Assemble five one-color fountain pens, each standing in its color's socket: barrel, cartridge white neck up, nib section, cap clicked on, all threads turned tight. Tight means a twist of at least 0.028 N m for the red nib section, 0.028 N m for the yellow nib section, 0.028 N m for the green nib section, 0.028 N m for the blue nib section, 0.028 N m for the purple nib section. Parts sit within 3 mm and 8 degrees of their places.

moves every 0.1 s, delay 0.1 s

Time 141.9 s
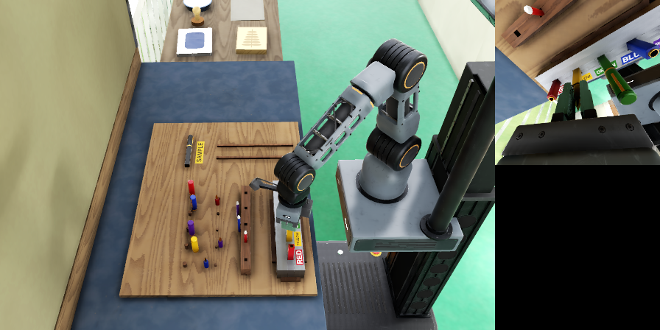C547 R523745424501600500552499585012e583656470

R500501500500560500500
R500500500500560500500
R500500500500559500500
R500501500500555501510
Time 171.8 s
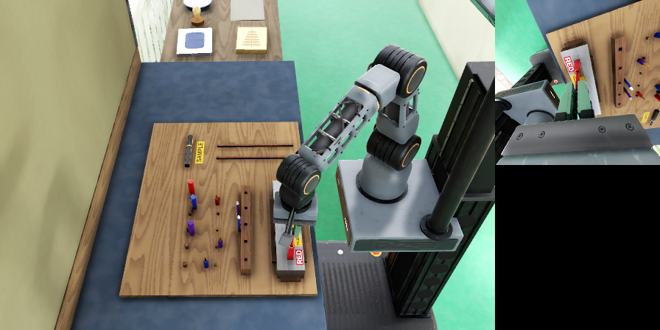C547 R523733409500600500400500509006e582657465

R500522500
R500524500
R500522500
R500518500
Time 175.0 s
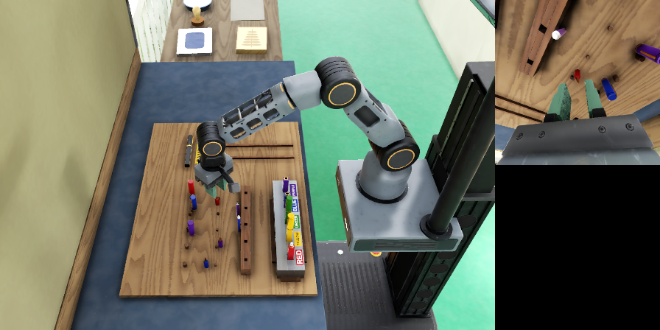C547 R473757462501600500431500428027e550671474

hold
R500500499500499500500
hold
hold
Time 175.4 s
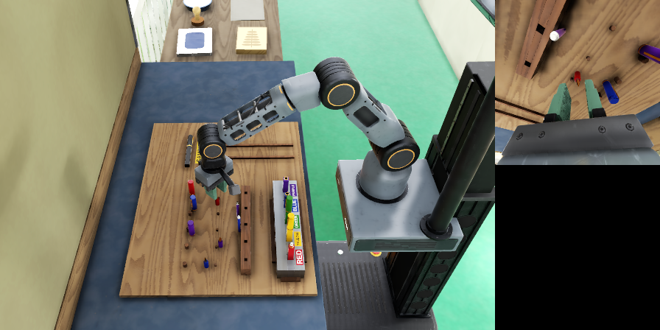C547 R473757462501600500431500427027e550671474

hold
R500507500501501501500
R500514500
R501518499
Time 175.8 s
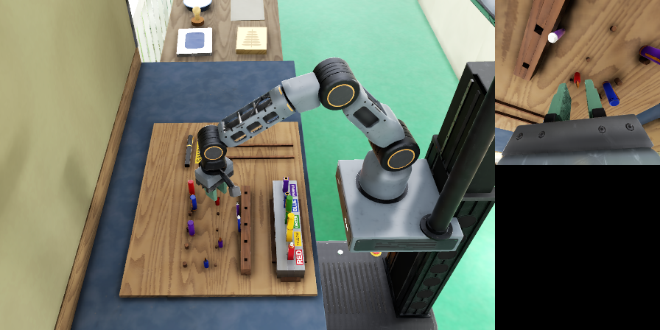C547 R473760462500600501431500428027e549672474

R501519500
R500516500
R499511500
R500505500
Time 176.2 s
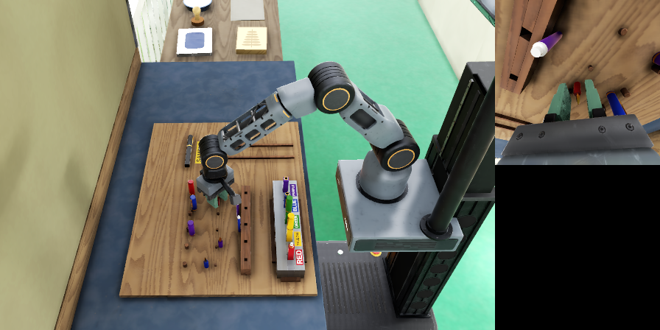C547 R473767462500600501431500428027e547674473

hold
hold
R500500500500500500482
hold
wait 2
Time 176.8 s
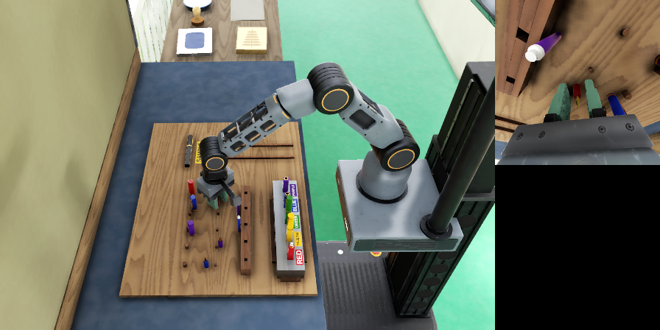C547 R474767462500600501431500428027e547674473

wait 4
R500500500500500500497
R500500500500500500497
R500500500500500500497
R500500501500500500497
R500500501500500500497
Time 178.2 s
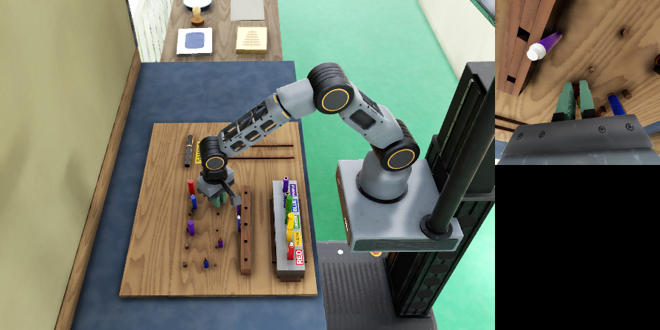C547 R474765461500600501431500427011e548673473

R512459487500490500497
R519457480500486500497
R525461475500483500497
R529467471500482499497
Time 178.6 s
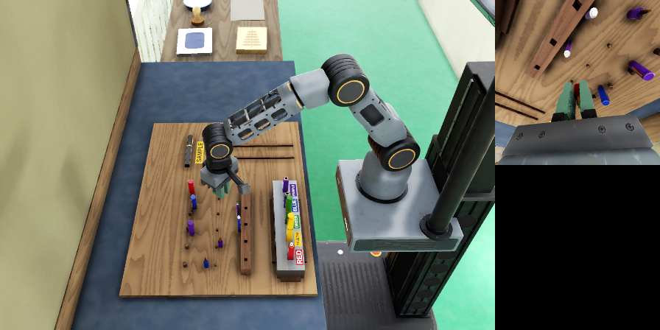C547 R480748455499600501444500417011e559665472

R531472467500481499497
R533476465500481500497
R535480464500482500497
R535484463500482500497
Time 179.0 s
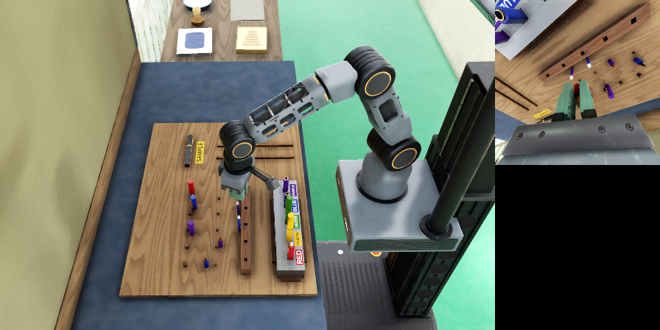C547 R494736440499600501470500405011e571659470

R536488462500482499497
R537492462500482499497
R537495462499482500497
R536501463499484500497
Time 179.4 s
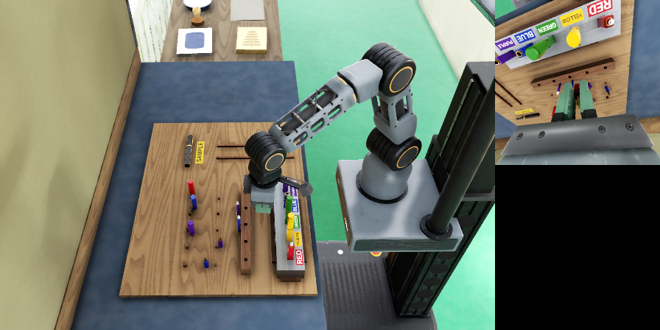C547 R510731424499600501496501400011e579657468

R533507465500487499497
R525512473500492499497
R513515485
R505513495
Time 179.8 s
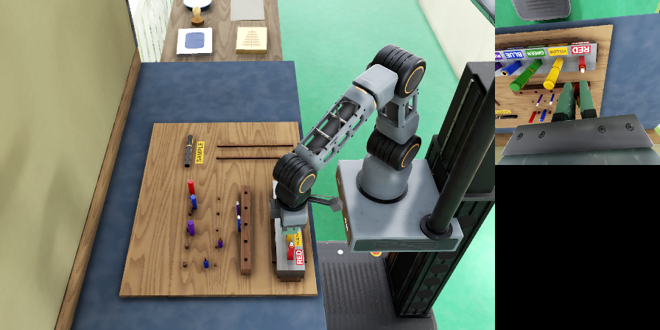C547 R522734410499600501513501401011e581657465

R501507499500500500497
hold
hold
hold
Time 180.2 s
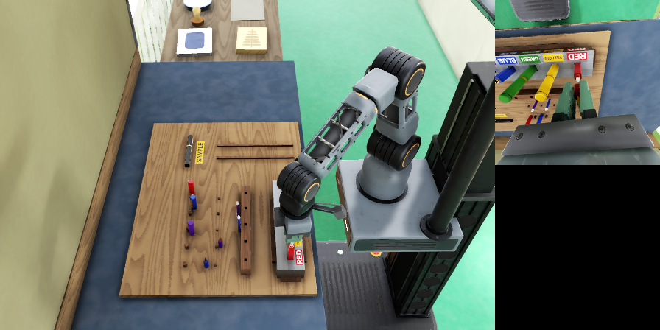C547 R523737409499600501513501401011e581657465

R500500500500500500497
R500500500500500500497
R500500500500500500497
R500500500500500500497
R500500500500500500497
R500500500500500500497
R500503500499500500497
R500508500499500500497
R501511500500500500497
R501511500500500500497
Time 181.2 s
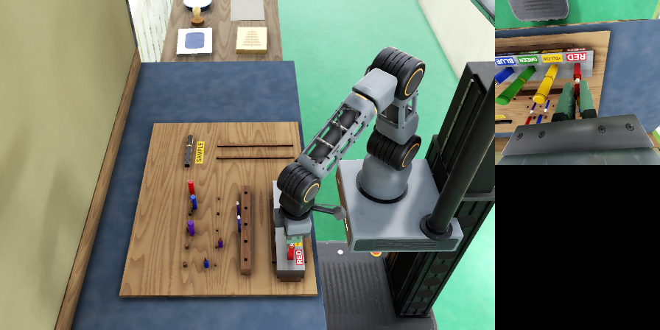C547 R523739409499600500513500401011e580658464

R500510500
R500510501500500500497
R500508501500500500497
R500503500500500500497
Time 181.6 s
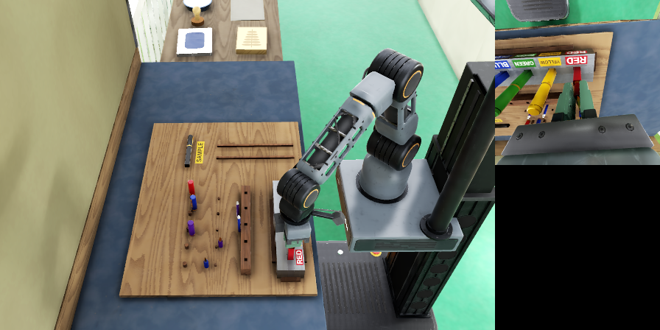C547 R523744409499600500513500401011e579658463

hold
hold
R500501500500500500497
R500501500500500500497
R500501500500516500500
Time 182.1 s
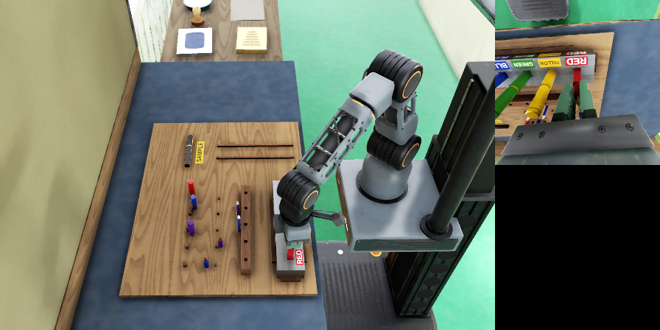C547 R523744409499600500513500401011e579658463

R500501500500540500497
R500501500500555500500
R500501500500559500500
R500501500500560500500
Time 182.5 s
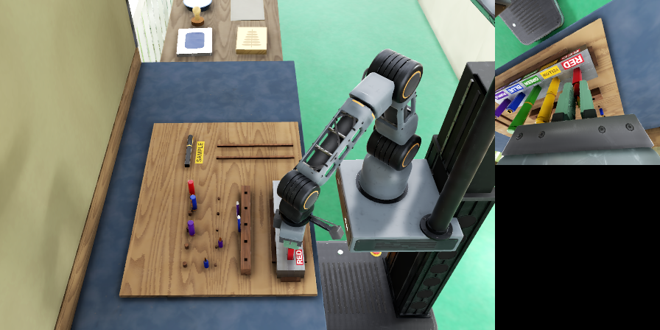C547 R523744409499600500454500411011e579658463

R500501500500560500500
R500501500500560499500
R500501500500560499500
R500501500500560500500
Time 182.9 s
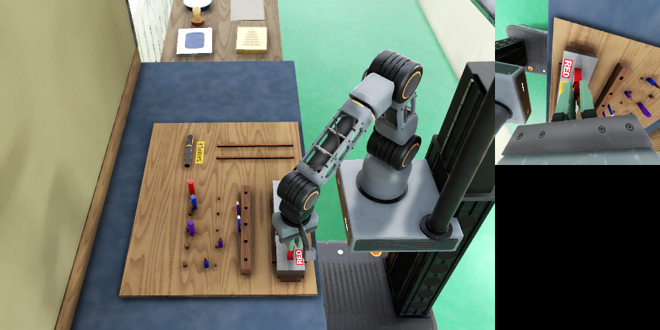C547 R523744409499600501402500480011e579658463

R500501500500560500500
R500501500500560500500
R500501500500560500500
R500501500500560500500
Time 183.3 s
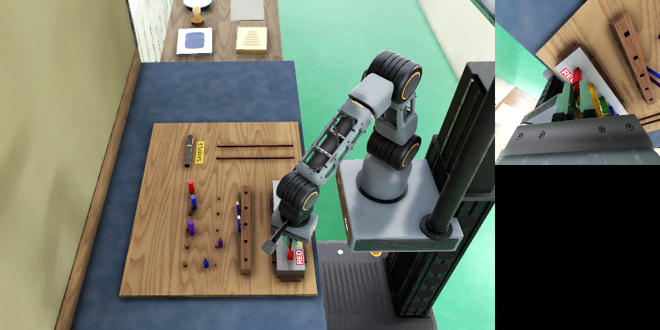C547 R523744409500600501423499564011e579659463

R500502501499560500500
R500502501499560500500
R500501500500560499500
R500502500500560499500
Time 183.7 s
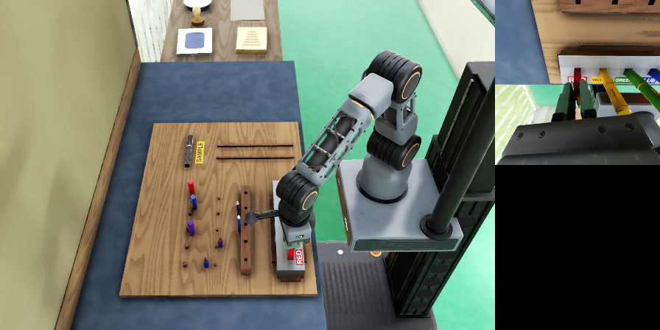C547 R523744410500600501502499600011e579659463

R500502500500560500500
R500502500499560500500
R500502500500560500500
R500502500500560500500
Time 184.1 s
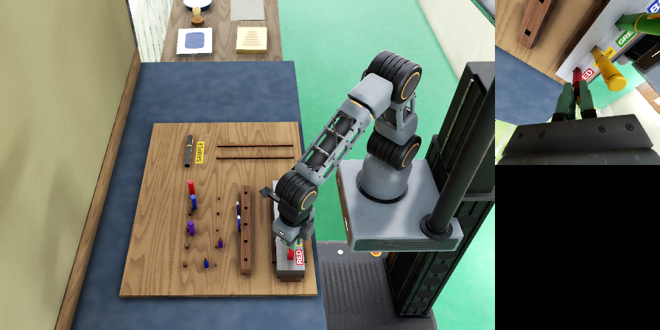C547 R523744410501600500579499561011e579659463

R500502500500560500510
R500502500500544500508
R500502500500520500500
hold
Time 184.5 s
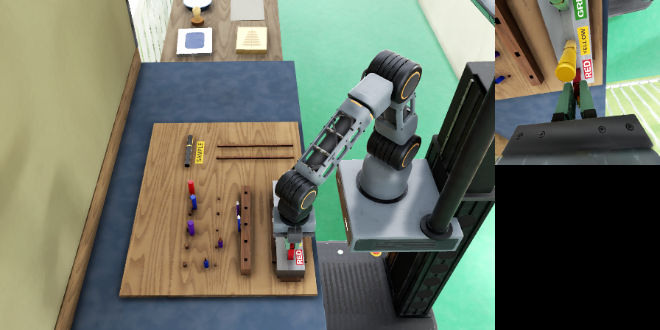C547 R523744410501600500600499493016e579659463

hold
R500499500500485501500
R500499500500461501500
R501500500500445500500
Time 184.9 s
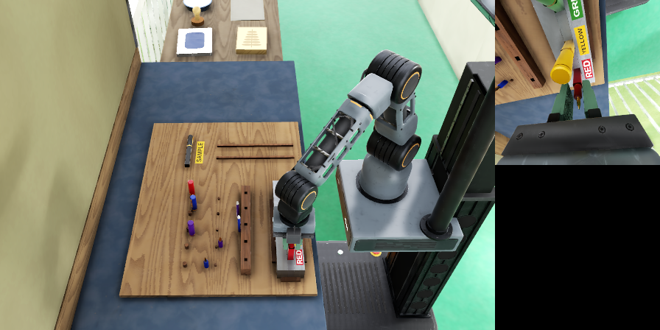C547 R523744410500600500600500509019e579658463

R500500500500441500500
R500500500500441500500
R500500500500441500500
R500500501500440500500
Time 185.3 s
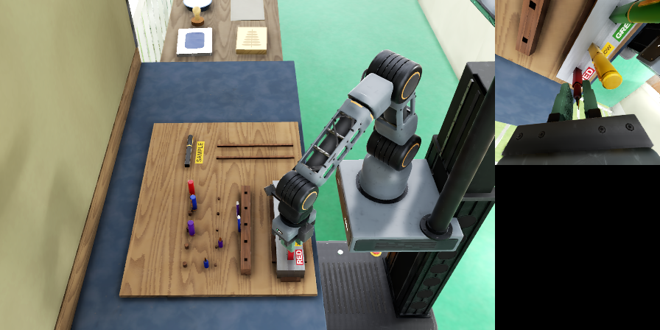C547 R523744409500600500557500582019e579658463

R500500501500440500500
R500500500500441500500
R500500500500441500500
R500501500500440500500
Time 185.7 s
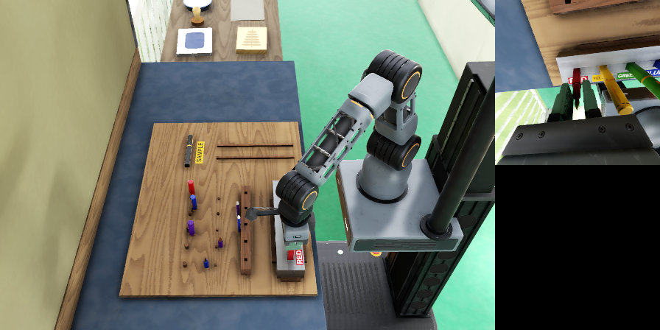C547 R523745410500600500471500596019e579658463

R500501500500440500500
R500500500500441500500
R499500500500441501500
R499500500500441501500
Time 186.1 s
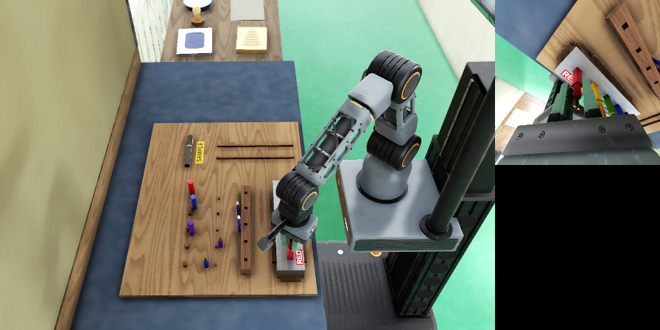C547 R523745410500600500407500537019e579658463

R500500500500441500500
R500500500500440500500
R500500500500440500500
R500500500500441500500
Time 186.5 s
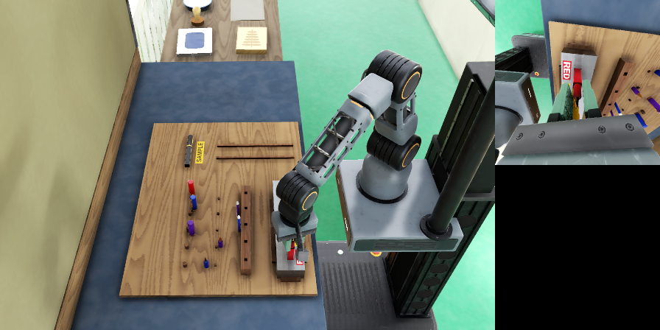C547 R523745410500600500413500450019e579658463

R500500500500441500500
R500500500500441500500
R500500500500441500489
R500500500500456500500
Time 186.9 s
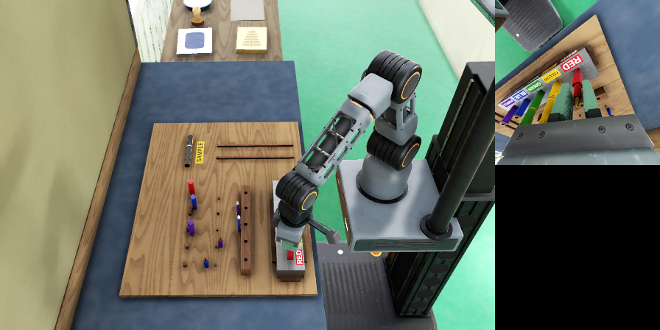C547 R523745410500600500484500401019e579659463

R500500500500480500500
hold
hold
hold
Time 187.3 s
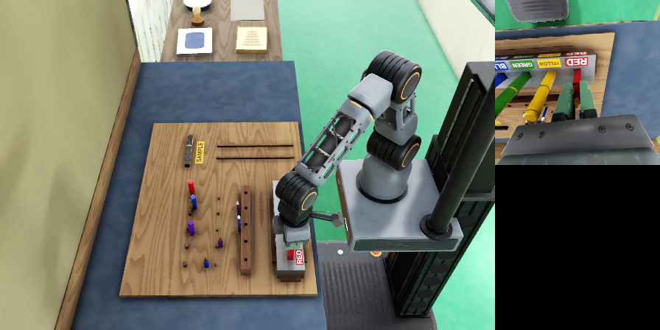C547 R523745409500600500513500401012e579659463

R500500501500500500496
hold
hold
R500500500500504500500
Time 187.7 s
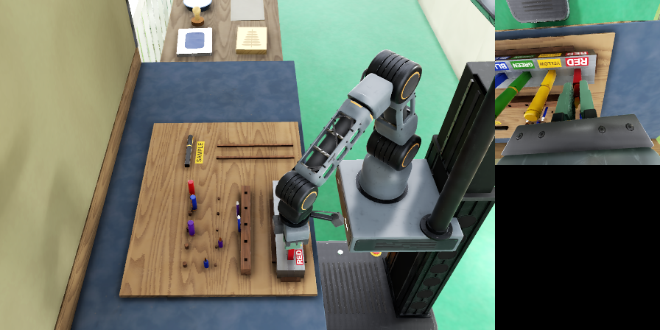C547 R523745410500600500513500401011e579659463

R500500500500525500500
R500500500500547500500
R500501500500557500500
R500501500500559500500
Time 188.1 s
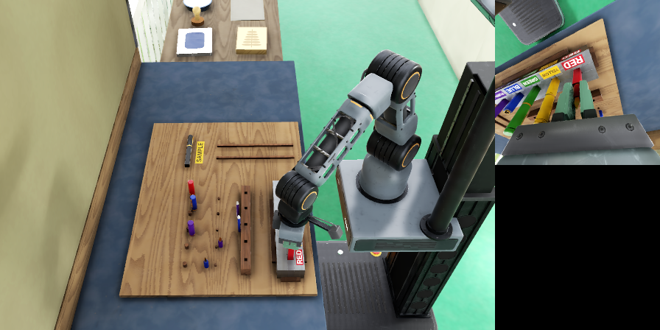C547 R523745410500600500456500410011e579658463

R500500500500559500500
R500501500500559500500
R500501500500560500500
R500501500500560500500
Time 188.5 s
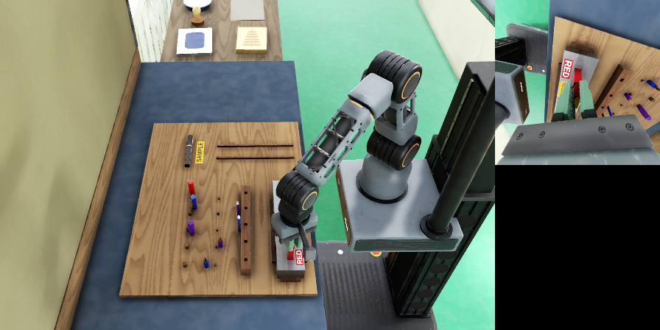C547 R523745410500600500402500478011e579658463

R500501500500559500500
R500501500500559500500
R500501500500559500500
R500501500500560500500
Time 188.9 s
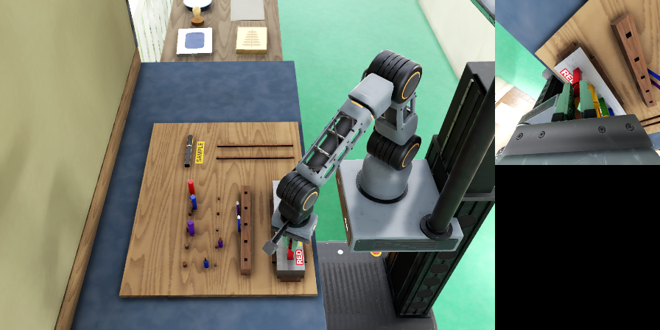C547 R523745410499600500422499562011e579658463

R500501500500560500500
R500501500500559500500
R500501501500559500500
R500501501500559499500
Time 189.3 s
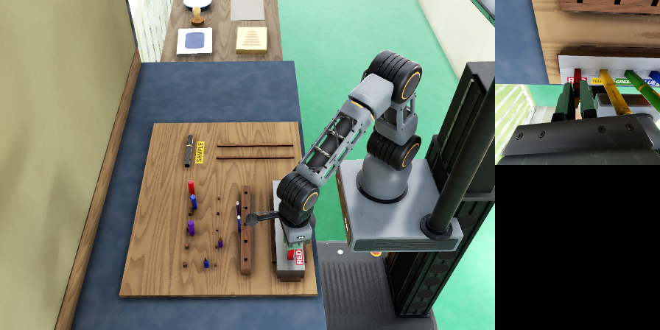C547 R523745410500600500500500600011e579658463

R499501501500560499500
R500501500500560500500
R500501500500559500500
R500501500500559500500
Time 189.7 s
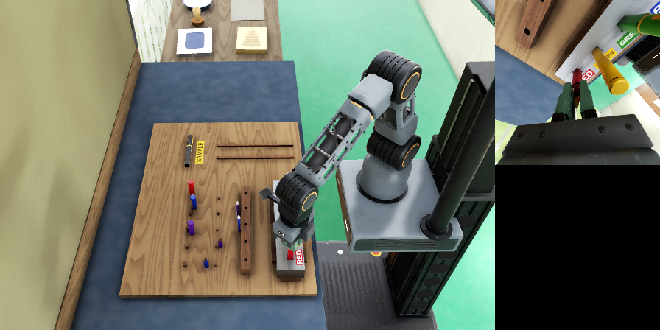C547 R523745410500600500578500562011e579659463

R500501500500560500500
R500501500500555500510
R500501501500534500508
R500501501500512500500
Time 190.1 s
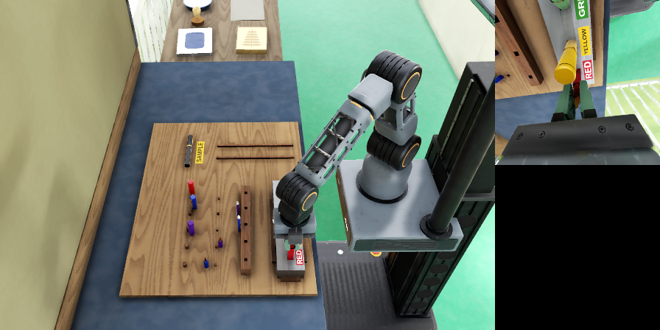C547 R523745410500600500600500493011e579659463

hold
R500500500500500500500
hold
R500500500500496500500
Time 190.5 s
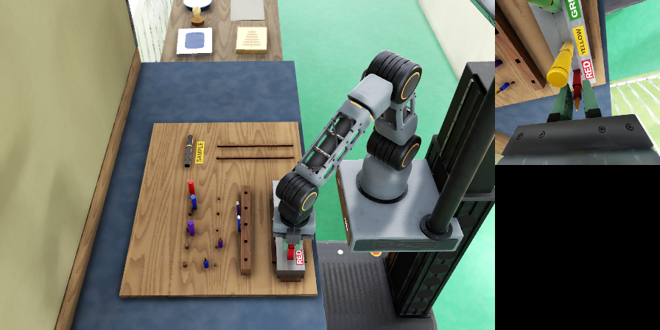C547 R523745410500600500600500491019e579659463

R500500500500475500500
R500500500500452500500
R500500500500442500500
R500500500500441500500
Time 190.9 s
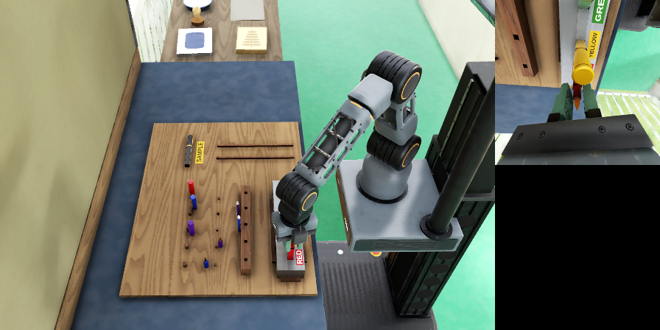C547 R523745410500600500588500548019e579659463

R500500500500441500500
R500500500500441500500
R500500500500440500500
R500500500500440500500
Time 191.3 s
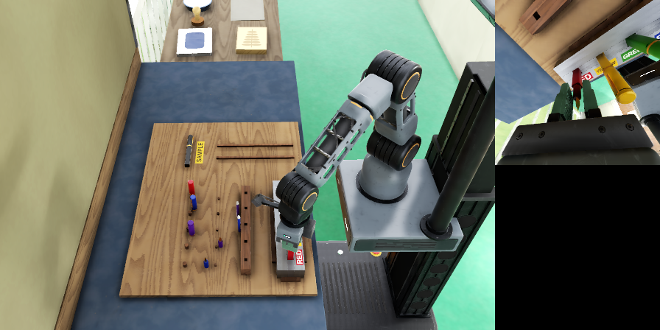C547 R523745410500600500517500599019e579659463

R500500500500441500500
R500500500500441500500
R499500500500441500500
R499500500500441501500
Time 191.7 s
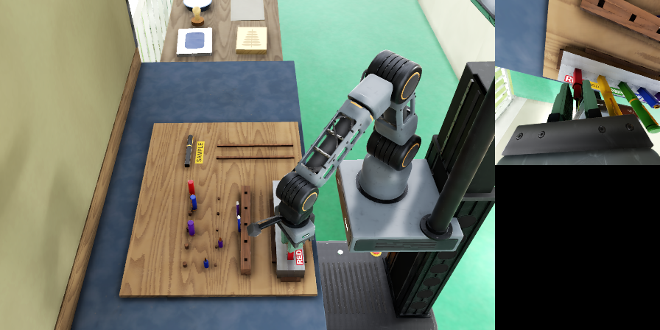C547 R523745409500600500434500575019e579659463

R500500501500440501500
R501499501500440500500
R500499500501441500500
R499500499500441500500
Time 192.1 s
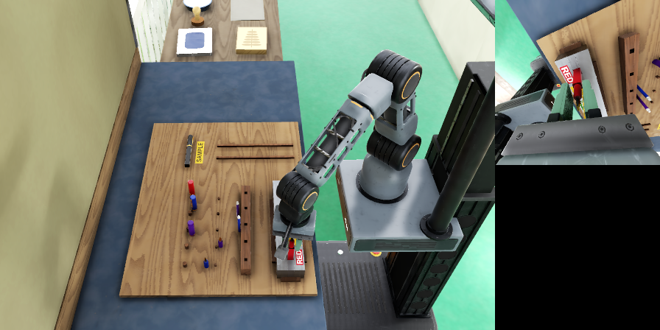C547 R523745410500600500400500495019e579658463

R500500500500441500500
R500500501500441500500
R500500500500440500500
R500500500500440500500
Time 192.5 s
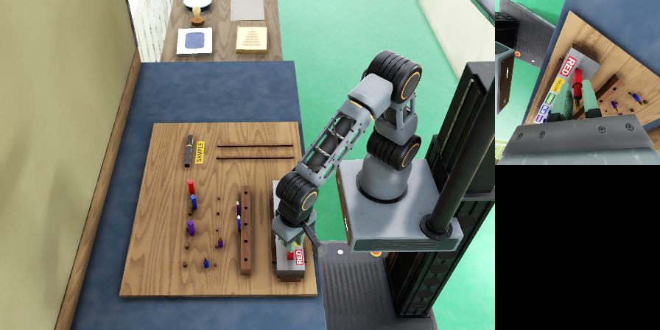C547 R523745410500600500442500419019e579659463

R500500500500441500500
R500500500500445500489
R500500500500465500500
hold
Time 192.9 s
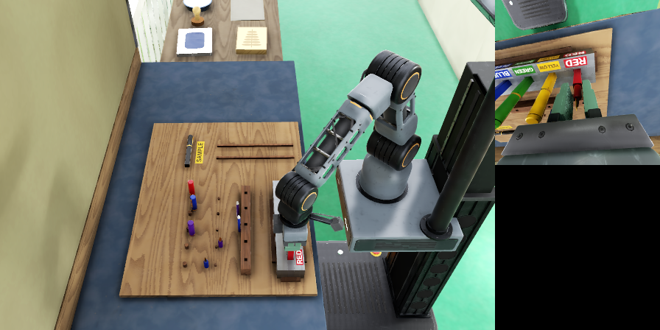C547 R523745410500600500512500401019e579659463

hold
R500500500500500500500
hold
hold
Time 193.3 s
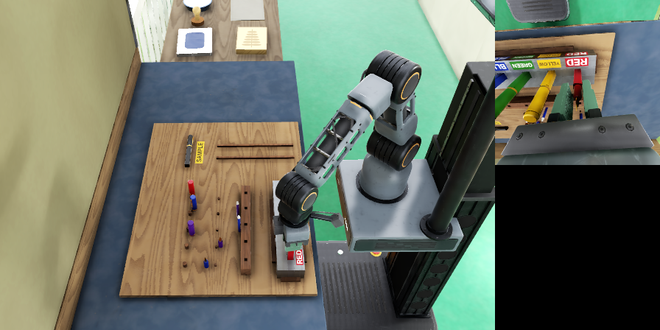C547 R523745410500600500513500401012e579659463

hold
hold
R500500500500500500496
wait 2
R500500500500525500500
R500500500500550500500
R500500500500558500500
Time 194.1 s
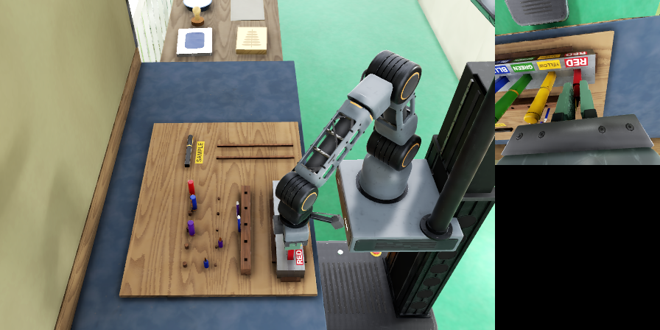C547 R523745410500600500488500401012e579659463

R500500500500559500500
R500500500500560500500
R500500500500560500500
R500500500500559500500
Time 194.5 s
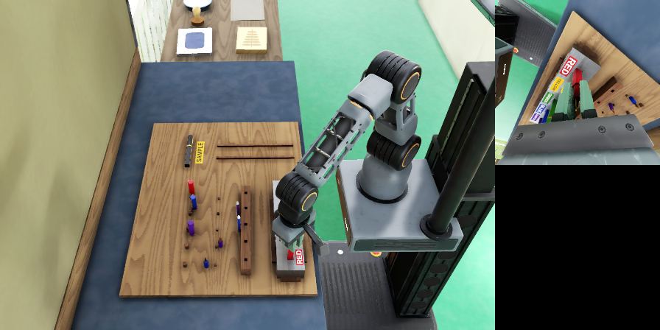C547 R523745410500600500415500448012e579659463

R500500501500559500500
R500500501500559500500
R500500500500559500500
R500500500500560500500
